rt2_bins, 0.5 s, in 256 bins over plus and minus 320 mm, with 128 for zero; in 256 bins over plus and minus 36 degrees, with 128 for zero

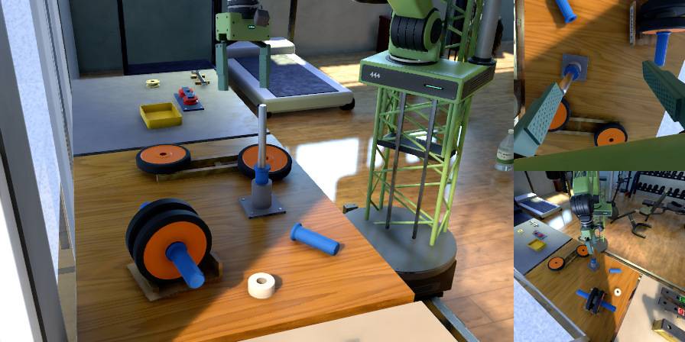R 967 34 332, 18 17 -97, 98 -15 15, 104. Base. Camera 1789 747 664, -69 -57 -44, -64 77 1

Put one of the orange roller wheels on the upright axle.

0 128 128 128 128 128 128 0 104 91 143
